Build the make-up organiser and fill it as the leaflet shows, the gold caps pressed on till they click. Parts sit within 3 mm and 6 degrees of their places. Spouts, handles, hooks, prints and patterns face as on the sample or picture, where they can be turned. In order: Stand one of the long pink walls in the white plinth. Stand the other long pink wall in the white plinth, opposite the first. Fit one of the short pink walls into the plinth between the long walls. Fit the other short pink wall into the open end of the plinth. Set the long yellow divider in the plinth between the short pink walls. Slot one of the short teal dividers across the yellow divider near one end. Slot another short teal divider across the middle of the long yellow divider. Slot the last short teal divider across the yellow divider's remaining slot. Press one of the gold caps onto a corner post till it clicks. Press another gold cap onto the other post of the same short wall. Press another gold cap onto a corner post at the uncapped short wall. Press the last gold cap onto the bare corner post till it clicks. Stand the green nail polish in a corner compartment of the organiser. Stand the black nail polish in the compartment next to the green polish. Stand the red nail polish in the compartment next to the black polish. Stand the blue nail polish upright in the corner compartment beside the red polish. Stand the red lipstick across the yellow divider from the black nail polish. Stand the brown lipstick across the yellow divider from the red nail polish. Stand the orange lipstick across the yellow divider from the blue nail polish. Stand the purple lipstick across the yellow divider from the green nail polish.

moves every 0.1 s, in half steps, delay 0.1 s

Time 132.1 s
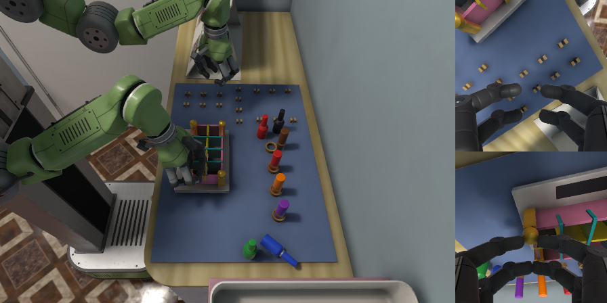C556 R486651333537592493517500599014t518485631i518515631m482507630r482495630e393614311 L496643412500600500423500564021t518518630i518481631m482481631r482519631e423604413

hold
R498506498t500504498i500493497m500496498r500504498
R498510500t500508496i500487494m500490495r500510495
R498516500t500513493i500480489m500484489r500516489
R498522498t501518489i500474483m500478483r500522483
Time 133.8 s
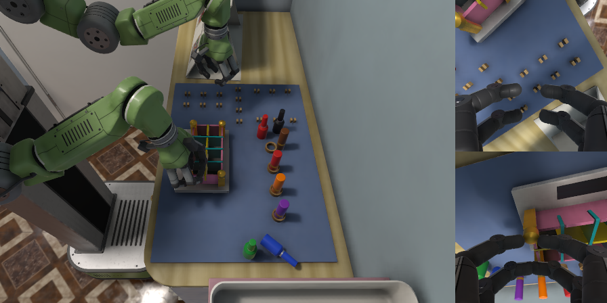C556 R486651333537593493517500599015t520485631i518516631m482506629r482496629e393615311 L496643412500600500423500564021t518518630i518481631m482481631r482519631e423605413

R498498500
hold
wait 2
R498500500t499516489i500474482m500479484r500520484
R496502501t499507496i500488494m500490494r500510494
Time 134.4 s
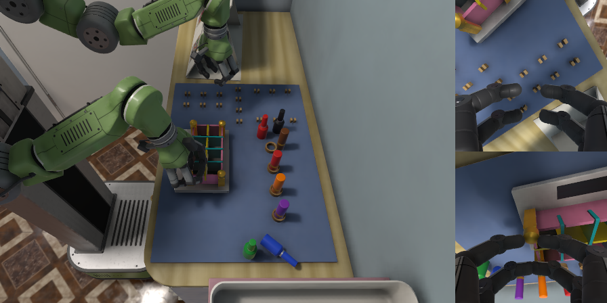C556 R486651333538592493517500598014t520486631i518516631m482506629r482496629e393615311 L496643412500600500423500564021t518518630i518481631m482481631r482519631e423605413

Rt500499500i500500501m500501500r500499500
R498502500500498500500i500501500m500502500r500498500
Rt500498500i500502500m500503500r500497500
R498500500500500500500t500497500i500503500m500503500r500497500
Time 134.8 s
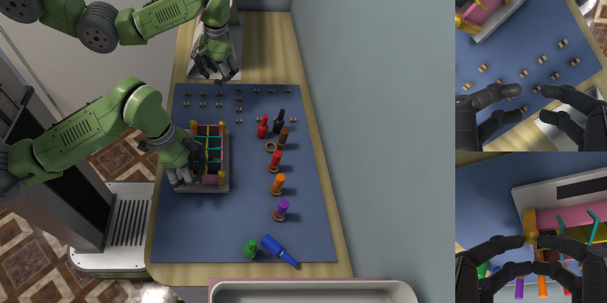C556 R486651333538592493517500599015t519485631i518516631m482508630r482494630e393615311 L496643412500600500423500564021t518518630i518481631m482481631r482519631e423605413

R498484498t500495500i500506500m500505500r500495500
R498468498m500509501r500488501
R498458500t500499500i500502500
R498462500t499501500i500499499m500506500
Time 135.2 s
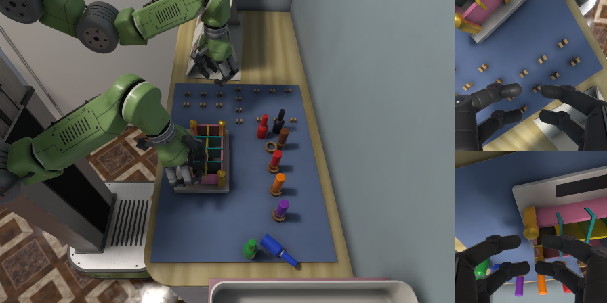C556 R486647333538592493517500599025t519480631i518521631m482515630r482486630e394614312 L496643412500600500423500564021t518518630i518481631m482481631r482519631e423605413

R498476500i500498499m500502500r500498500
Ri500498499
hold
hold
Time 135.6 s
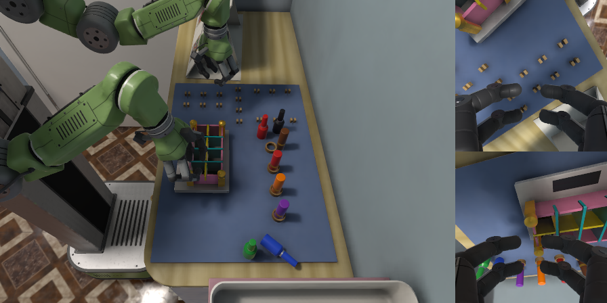C556 R486643333538592493517500599022t518481631i518519630m482518631r482482631e395613312 L496643412500600500423500564021t518518630i518481631m482481631r482519631e423605413

Rr500499500
Rt500494506i500506506m500506506r500493506
Rt500482513i500523515m500523515r500477515
Rt500460516i500542516m500543516r500458516
Rt500458510i500546509m500547509r500454509
Rt500467502
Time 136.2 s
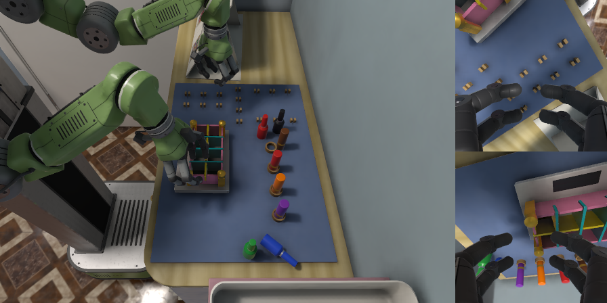C556 R486643333538592493517500599065t518461645i518541645m482541646r482459646e395613312 L496643412500600500423500564021t518518630i518481631m482481631r482519631e423605413

Rt500482498i500516498m500515498r500484498
Ri500505499
hold
R498498500t500505500i500497500m500498500r500502500
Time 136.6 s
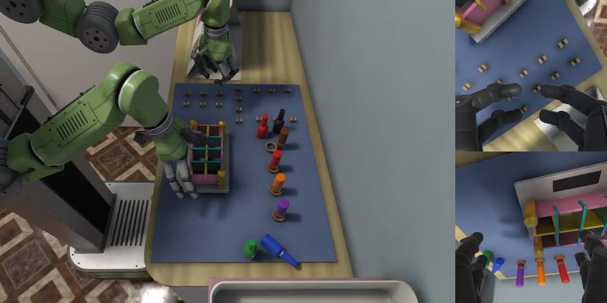C556 R486643333538592493517500599126t518426647i518574647m482573647r482426647e395613312 L496643412500600500423500564021t518518630i518481631m482481631r482519631e423605413

R500492498500498500500t500512500i500491500m500492500r500508500 L497496504499500496500
R503484494498496502500t500512500i500489500m500489500r500512500 L498494512501500492500
R510472487497492504500t500510499i500489499m500490499r500511499 L497496523500500486500e476510505
R516464482497488506500t500506500i500489500m500490500r500510500 L496498531500500482500e469516506
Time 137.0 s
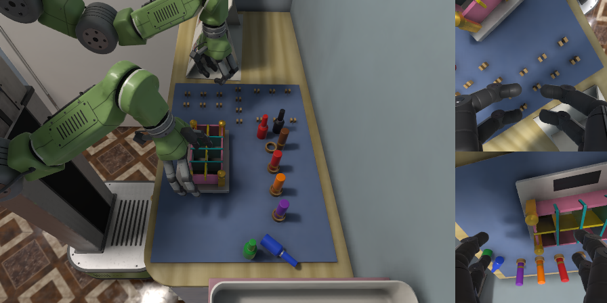C556 R486642332537593494516501599112t518437647i518565647m482565647r482435647e396613312 L496643413503600500423502564021t518518630i518481631m482481631r482519631e421605413

R523452473495482509500t500505500i500489500m500489500r500511500 L495500527500500484500e472518504
R530446466493478511500t500504500i500488500m500489500r500512500 L496502517501500490500
R539448457492472513500t500505500i500489500m500489500r500511500 L497502506
R544458452492466515500t500507500i500489500m500489500r500511500
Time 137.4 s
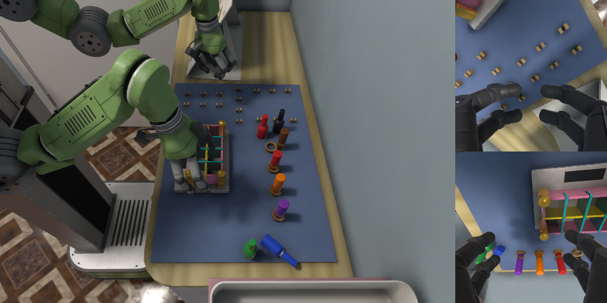C556 R492631326531595495500505600088t518445647i518550647m482551647r482450647e408607315 L496643418514599500424510564021t518518630i518481631m482481631r482519631e416609414

R546466448494464515500t500508500i500488500m500489500r500512500
R545474446494462515500t500509500i500488500m500489500r500512500
R546482448494462515500t500509500i500488500m500488500r500512500 L498498500
R546492448494462515500t500509500i500489500m500488500r500512500
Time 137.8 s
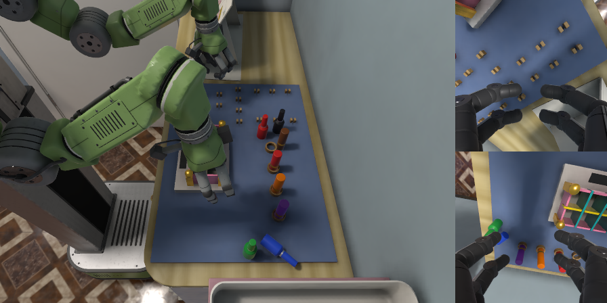C556 R502625315520598497472508596065t518455647i518536647m482538647r482464647e423600314 L496643418513599500424510564021t518518630i518481631m482481631r482519631e415609414

R546496448494460513500t500510500i500495500m500495500r500505500
R546498448496460513500t500512500i500496500m500494500r500505500
R544500450498462512500t500505500m500498499r500502499
R542500452498466512500t500507498i500485496m500485496r500515496
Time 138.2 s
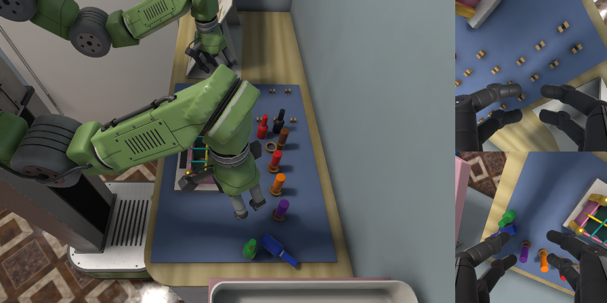C556 R511624305511599499448507585046t518467647i518529647m482530647r482472647e434596312 L496643418513599500424510564021t518518630i518481631m482481631r482519631e415609414

R537500459497470510500t500502500i500499500m500498500r500501500
R530502466499474508500t500505499i500494498m500494499r500506499
R521512475501480506500t500502501i500506502m500505502r500494502 L496498501500500498500
R514522484501486504500i500504501m500504501
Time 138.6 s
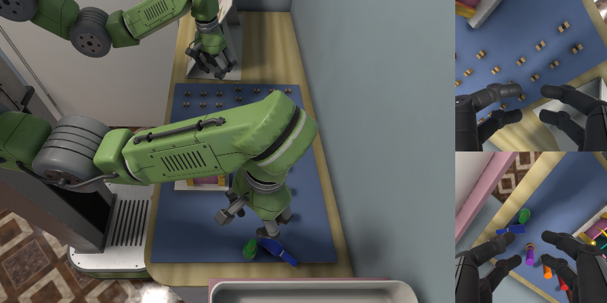C556 R520625296501600500428501570033t518473646i518521645m482522646r482479646e448591306 L496643418513599500424510564021t518518630i518481631m482481631r482519631e415609414

R507530491498492502500
R501534496498496500500r500498500
R500538498
R498540500
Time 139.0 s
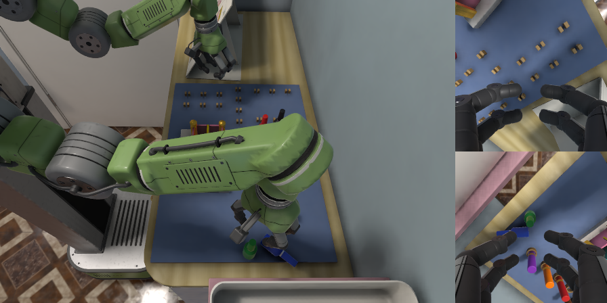C556 R521632294499600500424500565036t518474647i518526647m482526647r482474647e449595306 L496643418514599500424511564021t518518630i518481631m482481631r482519631e415609414

R498534500
R498526500
R498518500
R496512501
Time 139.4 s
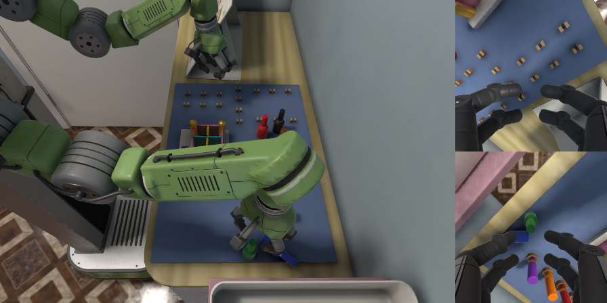C556 R522639294500600500424500565036t518474647i518526647m482526647r482474647e449600306 L496643418514599500424511564021t518518630i518481631m482481631r482519631e415609414

hold
hold
hold
hold
R498512500t500503500i500497500m500497500r500503500
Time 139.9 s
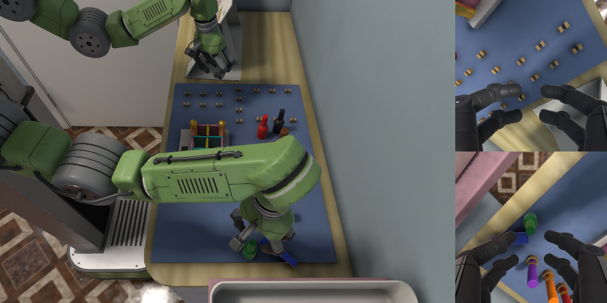C556 R521640294500600500424500565036t518474647i518526647m482526647r482474647e448600306 L496643418514599500424511564021t518518630i518481631m482481631r482519631e415609414

R498526498t500505500i500495500m500495500r500505500
R498530498t500505500i500495500m500495500
R498524500t500505500i500495500m500495500r500505500
R498516500t500505500i500495500m500495500r500505500
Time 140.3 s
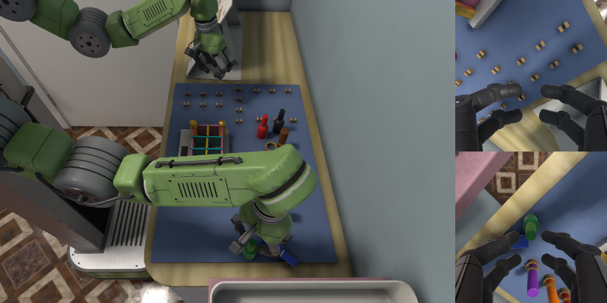C556 R521646293500600500424500566025t518479647i518521647m482521647r482479647e448603306 L496643418514599500424511564021t518518630i518481631m482481631r482519631e415609414

R498508500t500505500i500495500m500495500r500505500
Rt500505500i500495500m500495500r500505500
Rt500505500i500495500m500495500r500505500
Rt500505500i500495500m500495500r500505500
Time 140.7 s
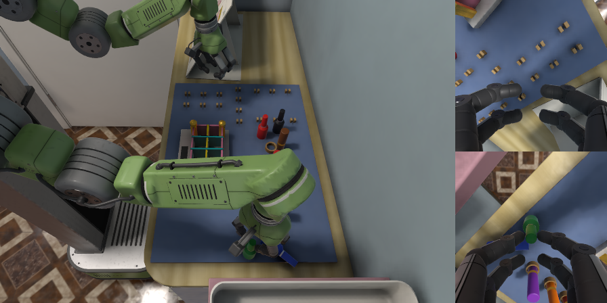C556 R521647293500600500424500565015t518485647i518516647m482516647r482484647e448604306 L496643418514599500424511564021t518518630i518481631m482481631r482519631e415609414

Rt500501500i500499500m500495500r500505500
Rm500495500r500505500
Rt500499499m500495500r500505500
Rm500495500r500505500
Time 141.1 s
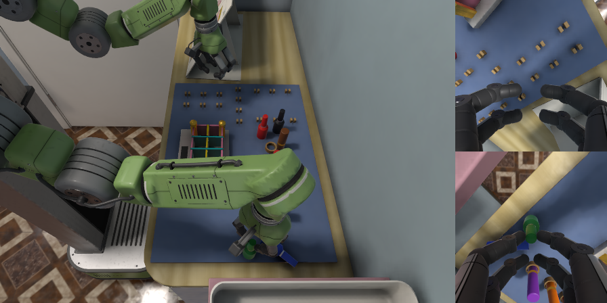C556 R521647293500600500424500565014t518486647i518515647m482510647r482490647e448604306 L496643418514599500424511564021t518518630i518481631m482481631r482519631e415609414

Rm500495500r500505500
Rt500504499i500494498m500496498r500504498
Rt500509497i500488495m500491495r500509495
Rt500512495i500483492m500485491r500515491
Ri500483492
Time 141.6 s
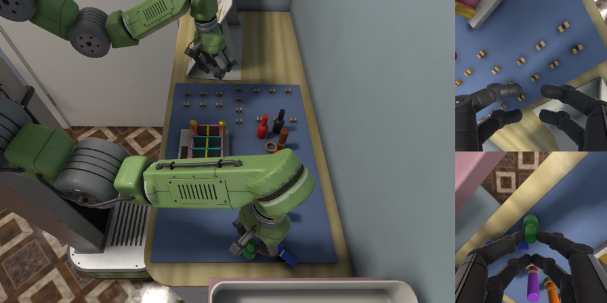C556 R521647293500600500424500565011t518486646i518514647m482506646r482494646e448604306 L496643418514599500424511564021t518518630i518481631m482481631r482519631e415609414

R498496500t500511496i500483493r500514493
R498486500
R498470502m500486493
R495440509
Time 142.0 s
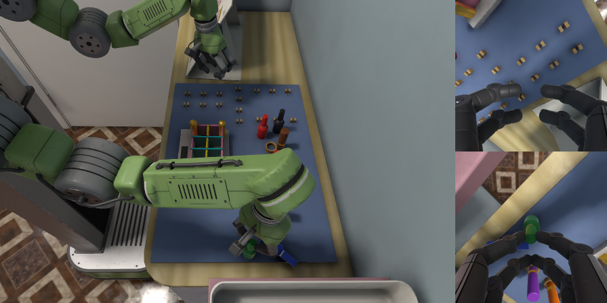C556 R521646293500600500424500565010t518487646i518513646m482505645r482495645e448602306 L496643418514599500424511564021t518518630i518481631m482481631r482519631e415609414

R492414517
R485408542
R479418571
R470448597
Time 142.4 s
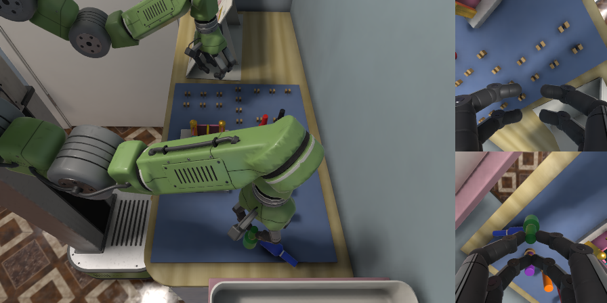C556 R520629299500600499424501566010t518487646i518513646m482505645r482495645e447592309 L496643418514599500424511564021t518518630i518481631m482481631r482519631e415609414

R468476609
R467494613
R467498613502498502500
R466500611
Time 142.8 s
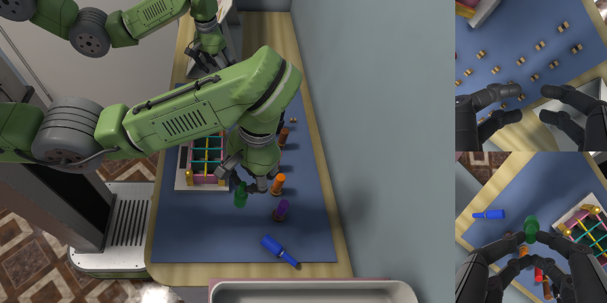C556 R514624319500600499424501565010t518487646i518513646m482505645r482495645e442589316 L495643418514599500424511564021t518518630i518481631m482481631r482519631e415609414

R466500611
R467500613
R467498613
R466500611500498500500
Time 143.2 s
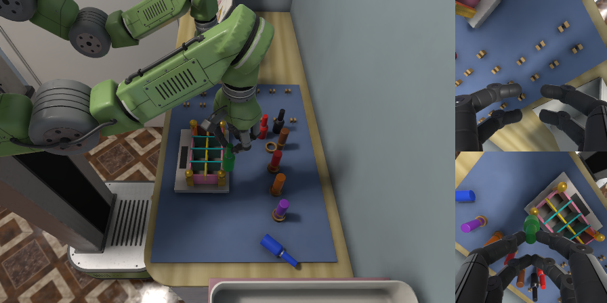C556 R507624346500600499424500565010t518487646i518513646m482505645r482495645e437587326 L496643418514599500424511564021t518518630i518481631m482481631r482519631e415609414

R468500609
R471512599t500512495i500484494
R475522582
R481526553
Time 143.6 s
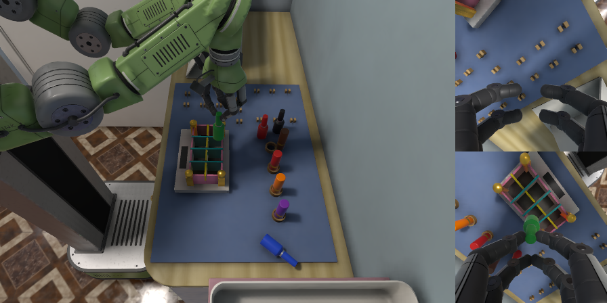C556 R501626368500600499423501564010t518487646i518513646m482505645r482495645e436587334 L496643419514599500424511564021t518518630i518481631m482481631r482519631e415609414

R490520528
R495512509
hold
hold
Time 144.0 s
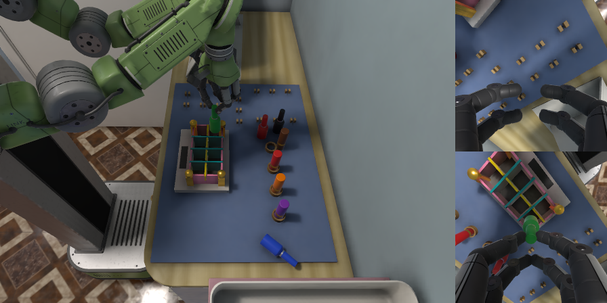C556 R499630374500600499423501564010t518487646i518513647m482505645r482495645e436588335 L496643418514599500424511564021t518518630i518481631m482481631r482519631e415609414

hold
hold
hold
R498502498
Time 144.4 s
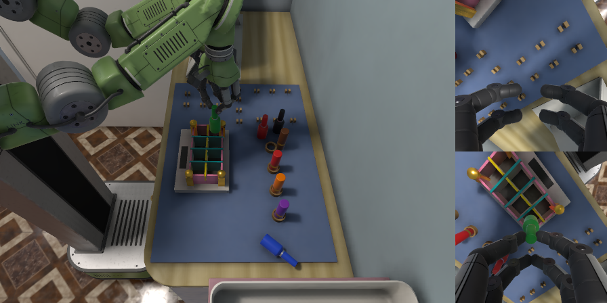C556 R499630373500600499423500564010t518487646i518513647m482505645r482495645e435588335 L496643418514599500424511564021t518518630i518481631m482481631r482519631e415609414

R497508496
R497518496
R498526498
R496532501
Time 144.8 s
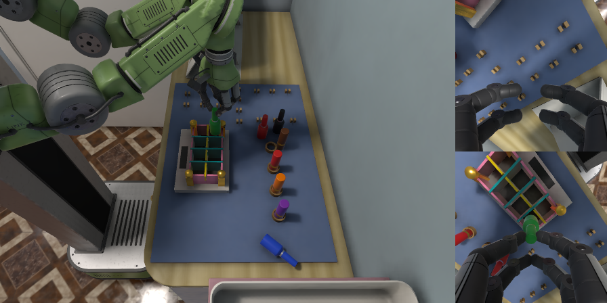C556 R499634373500600499423500564010t518487646i518513647m482505645r482495645e435591335 L496643418514599500424511564021t518518630i518481631m482481631r482519631e415609414

R498536500
R498536498
R498530498502500498500
R498522498
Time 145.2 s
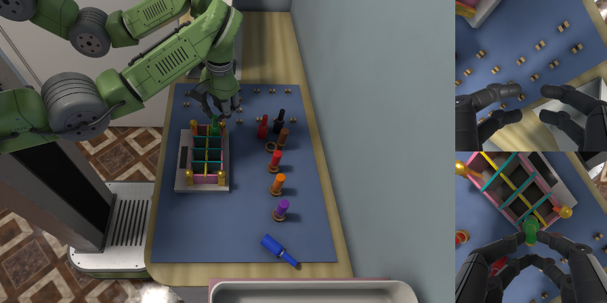C556 R499641373500600499423500564010t518487646i518513647m482505645r482495645e435594335 L496643418514599500424511564021t518518630i518481631m482481631r482519631e415609414

R498512498
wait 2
Rt500509496i500487495m500489495r500510495
R498500498t500503499i500496499m500496499r500504499
Rt500499500i500501500m500501500r500499500
R498500498500498500500t500499500i500501500m500501500r500499500
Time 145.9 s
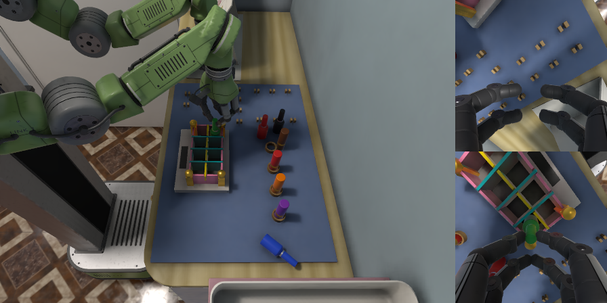C556 R499643373501600500423501564012t518486647i518514647m482506646r482493646e434596334 L496643418514599500424511564021t518518630i518481631m482481631r482519631e415609414

Rt500498500i500502500m500502500r500498500
R498498498500500500500t500498500i500502500m500502500r500498500
R498488498t500494500i500505500m500507500r500493500
R498476500t500490500i500510500m500515500r500485500
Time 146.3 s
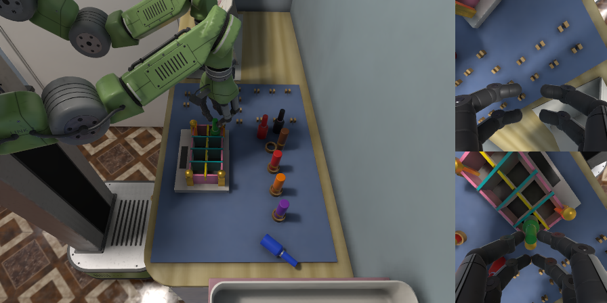C556 R499642373500600500423501564018t518483647i518517647m482510646r482490646e434596334 L496643418514599500424511564021t518518630i518481631m482481631r482519631e415609414

R504464501500502500500t500490500i500510500m500516501r500484501
R515462504502504500500t500494500
R537472507502508498500t500498500
R558490514501514496500m500503500r500497500
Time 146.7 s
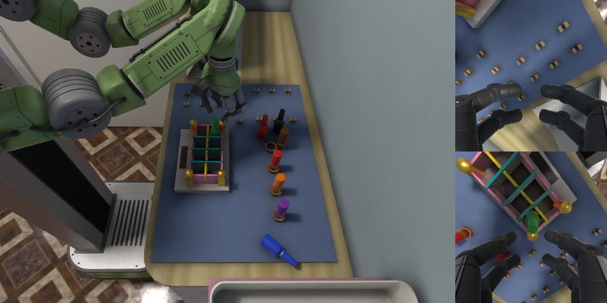C556 R503636374501600500425500566037t518474647i518526647m482525647r482475647e438591336 L495643418514599500424511564021t518518630i518481631m482481631r482519631e415609414

R579498520503518494500
R592500522505520493500
R598498523507522491500
R598498523507522491500
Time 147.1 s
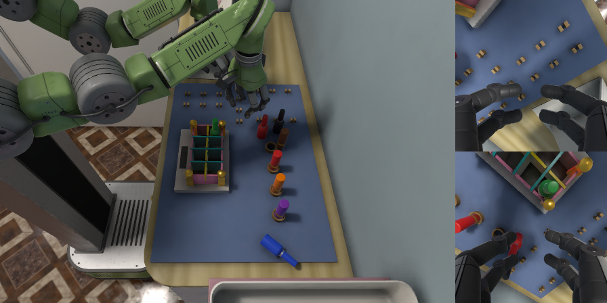C556 R522636379505600503435501576038t518473647i518527647m482526647r482474647e452586341 L496643419514599500424511564021t518518630i518481631m482481631r482519631e415609414

R598496521507522491500
R596498522507520491500
R583504519507518491500
R567512515505516493500
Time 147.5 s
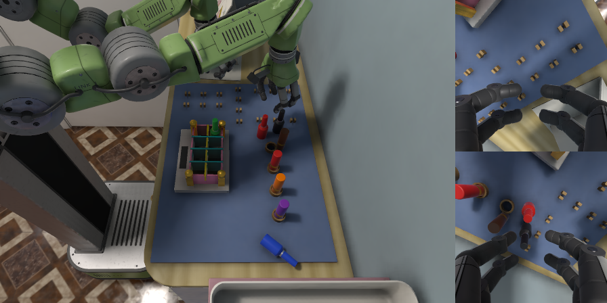C556 R540636384509599505446500584038t518473647i518527647m482526647r482474647e463578345 L496643418514599500424511564021t518518630i518481631m482481631r482519631e415609414

R541516509503510494500
R521516503
R506510499501502496500
hold
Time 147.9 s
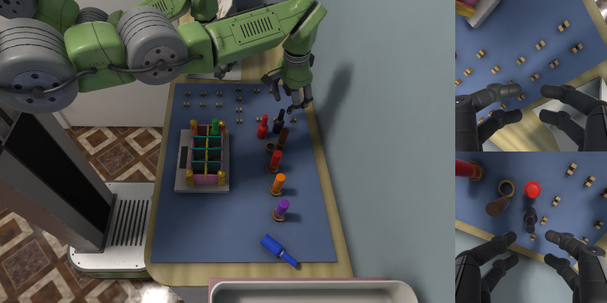C556 R548640386512599506451500587038t518473647i518527647m482526647r482474647e471571348 L496643419514599500424511564021t518518630i518481631m482481631r482519631e415609414

hold
hold
hold
hold
R496500497
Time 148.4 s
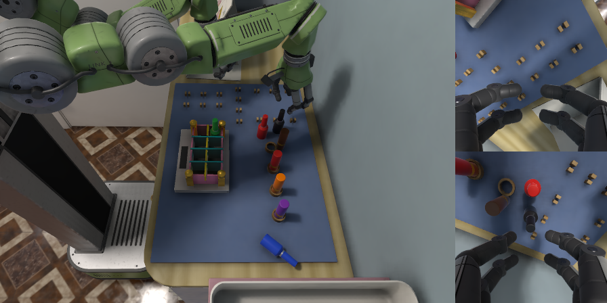C556 R548640386512599506451500587038t518473647i518527647m482526647r482474647e471571348 L496643419514599500424511564021t518518630i518481631m482481631r482519631e415609414

hold
hold
hold
R496512499t500505500i500494500m500495500r500505500
R496524499
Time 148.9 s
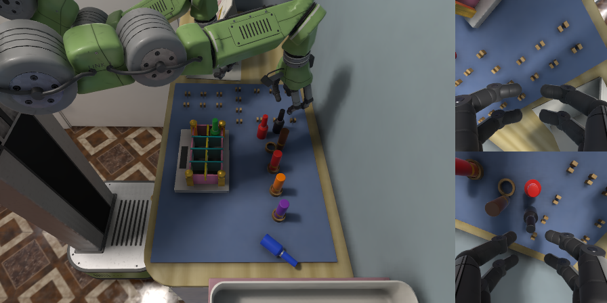C556 R548640386512599507451500587037t518474647i518527647m482526647r482474647e471572348 L496643419514599500424511564021t518518630i518481631m482481631r482519631e415609414

R496530499t500505500i500494500m500495500r500505500
R497526496t500505500i500494500m500495500r500505500
R497516496t500505500i500494500m500495500r500505500
R497506496t500505500i500494500m500495500r500505500
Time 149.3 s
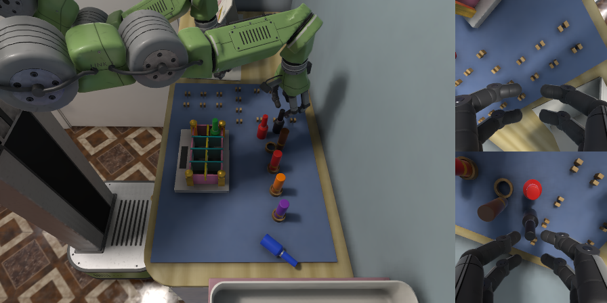C556 R548646386512599507451500587022t518481647i518519647m482520647r482480647e471573348 L496643419514599500424511564021t518518630i518481631m482481631r482519631e415609414

Rt500505500i500494500m500495500r500505500
Rt500505500i500494500m500495500r500505500
R496498499t500505500i500497499m500495500r500505500
Rt500500499i500499499m500494500r500505500
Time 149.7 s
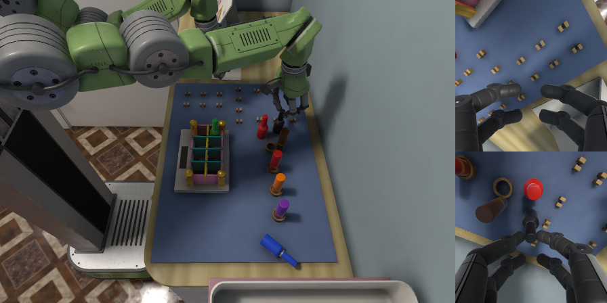C556 R548647386512599506451500587013t518486647i518514648m482514647r482486647e471573348 L496643419514599500424511564021t518518630i518481631m482481631r482519631e415609414

Rm500494500r500505500
Rm500494500r500505500
Rm500494500r500505500
R496498497i500498499m500498499r500501499
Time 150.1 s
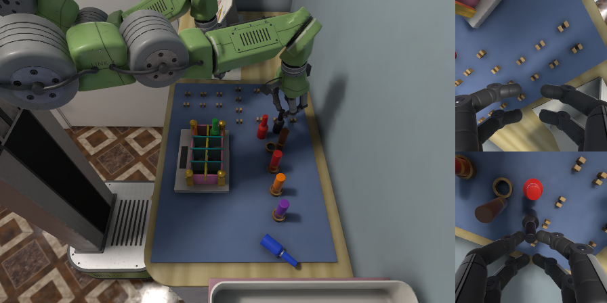C556 R548647386512599506451500587014t518485646i518514647m482508647r482491647e471573348 L496643419514599500424511564021t518518630i518481631m482481631r482519631e415609414

Rt500505499i500492497m500493497r500506497
Rt500509496i500486494m500488493r500512493
Rt500512495i500483492m500485491r500516492
Ri500484493m500486492
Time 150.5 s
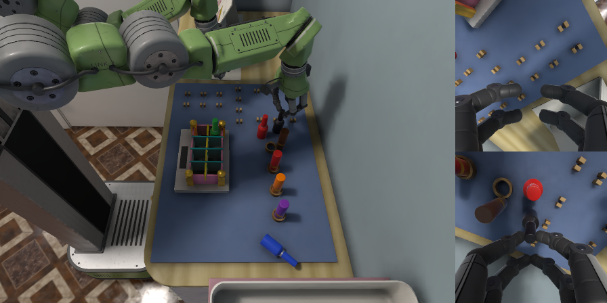C556 R548647386512599507451500587011t518486646i518513646m482505646r482493646e471573348 L496643419514599500424511564021t518518630i518481631m482481631r482519631e415609414

Ri500484493m500486493
hold
R496496497
hold
hold
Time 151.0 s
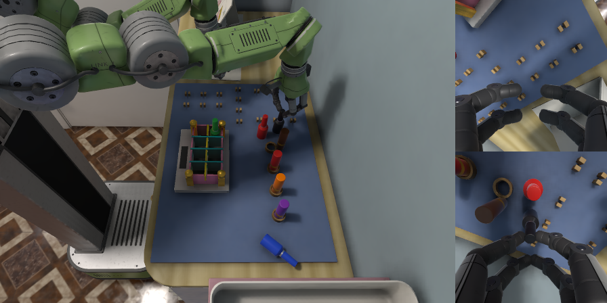C556 R548647386512599507451500587010t518486646i518512646m482505645r482494645e471573348 L496643419514599500424511564021t518518630i518481631m482481631r482519631e415609414

hold
R496486497
R496468497
R496440497
R494414497
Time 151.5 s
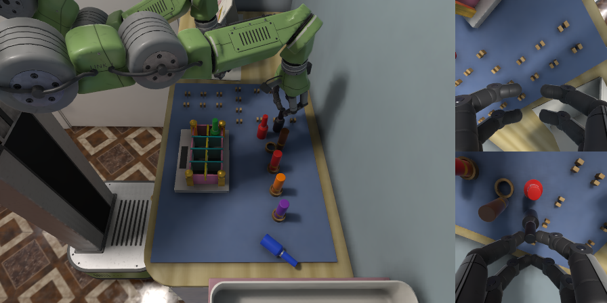C556 R548644386512599506451500587010t518486646i518512646m482505645r482494645e471573348 L496643419514599500424511564021t518518630i518481631m482481631r482519631e415609414

R487402494500506502500e496478497
R476406487500516502500e489482495 Le504502499
R452428472498532502500
R428456457499548504500
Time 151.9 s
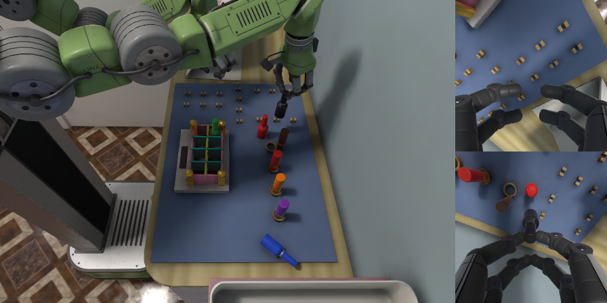C556 R545623384513599506458500591010t518486646i518512646m482505645r482494645e466570346 L496643419514599500424511564021t518518630i518481631m482481631r482519631e415609414

R410484447499560506500
R402494442499568504500
R399500439499572504500
R399500439498572502500
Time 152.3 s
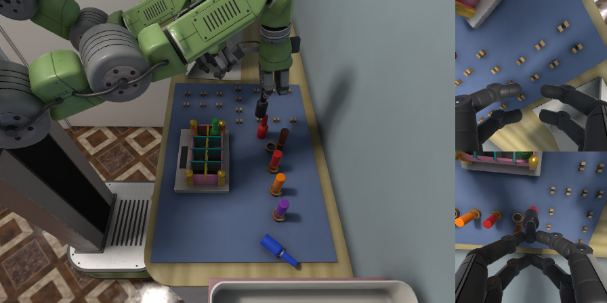C556 R527620373513599500501500600010t518486646i518512646m482505645r482494645e449577338 L496643418514599500424511564021t518518630i518481631m482481631r482519631e415609414

R399506441496570503500
R404514444496568501500e423522464
R417532452498560500500e435538468
R435546462498548500500e448546475 Le500494500
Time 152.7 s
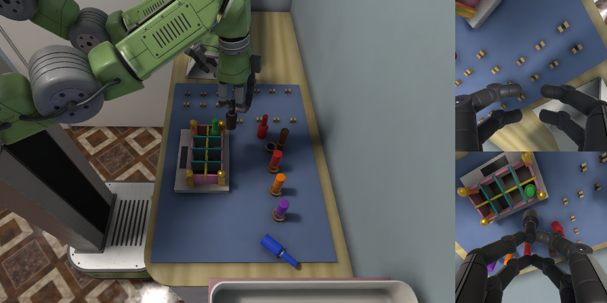C556 R509621362512599494544500590010t518486646i518512646m482505645r482494645e436580332 L495643418514599500424511564021t518518630i518481631m482481631r482519631e415609414

R460542475498530502500e470538486 Le498488500
R480528486498514502500e487524494 Le498490500
R491516495
hold
